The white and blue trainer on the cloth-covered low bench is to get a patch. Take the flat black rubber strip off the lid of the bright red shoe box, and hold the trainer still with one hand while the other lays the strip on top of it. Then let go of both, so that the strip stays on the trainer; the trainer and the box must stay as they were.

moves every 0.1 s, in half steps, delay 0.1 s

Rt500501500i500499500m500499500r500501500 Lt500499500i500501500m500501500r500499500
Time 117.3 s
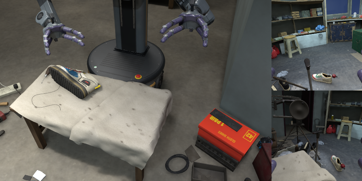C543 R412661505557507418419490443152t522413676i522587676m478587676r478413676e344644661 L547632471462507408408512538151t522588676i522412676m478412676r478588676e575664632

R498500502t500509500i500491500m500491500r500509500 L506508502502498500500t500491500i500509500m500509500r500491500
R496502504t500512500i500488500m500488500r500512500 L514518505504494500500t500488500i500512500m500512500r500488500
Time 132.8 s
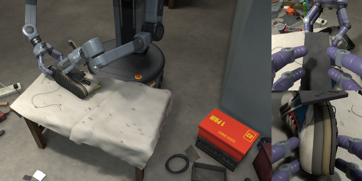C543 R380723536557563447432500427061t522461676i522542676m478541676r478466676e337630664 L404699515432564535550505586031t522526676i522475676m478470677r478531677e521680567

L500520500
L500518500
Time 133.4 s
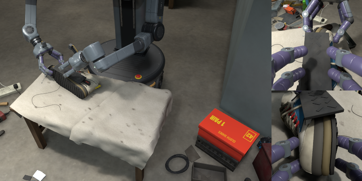C543 R380723536557563447432500427061t522461676i522542676m478541676r478466676e337630664 L404705515432564535550505586031t522526676i522475676m478470677r478531677e521680568

Lt500513500i500486500m500531485r500468485
Lt500517500i500482500m500524487r500475487
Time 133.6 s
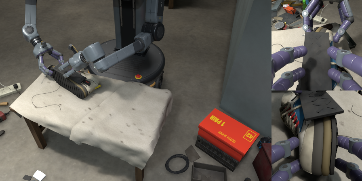C543 R380723536557563447432500427061t522461676i522542676m478541676r478466676e337630664 L404706515432564535550505586037t522528676i522472676m478470677r478531677e521680568

Lt500513500m500522488r500478488
Lm500520490r500481490
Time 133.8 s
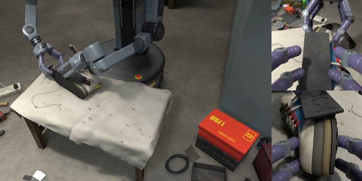C543 R380723536557563447432500427061t522461676i522542676m478541676r478466676e337630664 L404706515432564535550505587060t522540676i522461676m478469675r478531675e521680568

Lm500518492r500483492
Lm500515494r500484494
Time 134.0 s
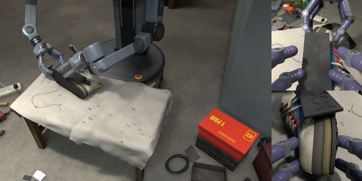C543 R380723536557563447432500427061t522461676i522542676m478541676r478466676e337630664 L404706515432564535550505587067t522543676i522457676m478469674r478531674e521680568

Lm500513495r500486495
Lm500511496r500488496
Lm500509497r500491497
Lm500507498r500493498
Lm500504499r500496499
Lm500502500r500498500
Lm500499501r500500501
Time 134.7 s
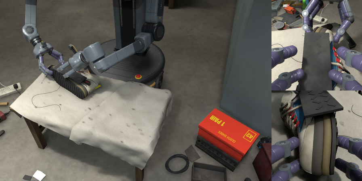C543 R380723536557563447432500427061t522461676i522542676m478541676r478466676e337630664 L404706515432564535550505587068t522544676i522456676m478468673r478532673e521680568

Lm500497502r500503501
Lm500494502r500506502
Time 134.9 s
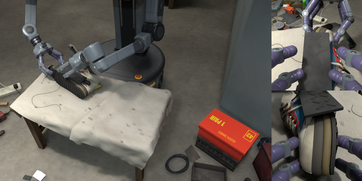C543 R380723536557563447432500427061t522461676i522542676m478541676r478466676e337630664 L404706515432564535550505587068t522544676i522456676m478468673r478532673e521680568

Lm500491502r500510502
Lm500491501r500510502
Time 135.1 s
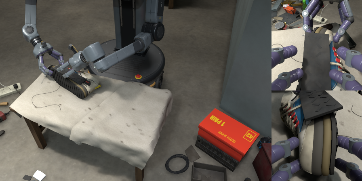C543 R380723536557563447432500427061t522461676i522542676m478541676r478466676e337630664 L404706515432564535550505587068t522544676i522456676m478466674r478533674e521680568

hold
Lm500496500
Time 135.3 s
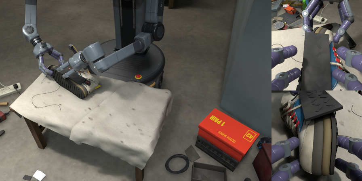C543 R380723536557563447432500427061t522461676i522542676m478541676r478466676e337630664 L404706515432564535550505587068t522544676i522456676m478460676r478541676e521680568

hold
hold
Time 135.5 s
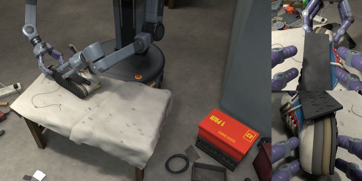C543 R380723536557563447432500427061t522461676i522542676m478541676r478466676e337630664 L404706515432564535550505587068t522544676i522456676m478456676r478544676e521680568

L502492500t500508500i500492500m500492500r500508500e496502506
Rt500507499i500489498m500491498r500508498 L502480500t500517500i500483500m500483500r500517500
Rt500502500i500496500m500497500r500503500 L506462500t500519500i500480500m500481500r500519500
